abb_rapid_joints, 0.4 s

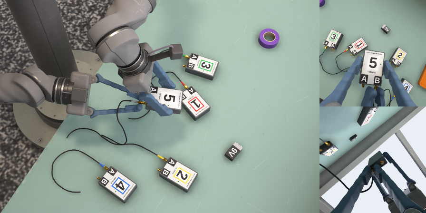R joints 15 34 -36 113 -160 21 -143, 592 -62 167, 77 63 -9, -52 70 50, 7. L joints 88 2 -93 72 104 -116 -32, 632 -9 174, 33 27 -91, 63 -77 0, 53. Camera 952 -343 1081, -31 31 -90, 69 72 1
T_ROB_R: MoveAbsJ [15.3,34.2,-35.9,113.4,-160.0,21.1,-143.5], vmax, fine, tool0;
T_ROB_R: g_MoveTo 6.7;
T_ROB_L: MoveAbsJ [87.9,2.4,-92.9,72.1,104.2,-116.3,-32.2], vmax, fine, tool0;
T_ROB_L: g_MoveTo 53.4;

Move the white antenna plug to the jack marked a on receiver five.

T_ROB_R: MoveAbsJ [14.8,34.7,-35.5,114.1,-159.8,21.1,-143.2], vmax, fine, tool0;
T_ROB_R: g_MoveTo 0.0;
T_ROB_L: g_MoveTo 43.7;
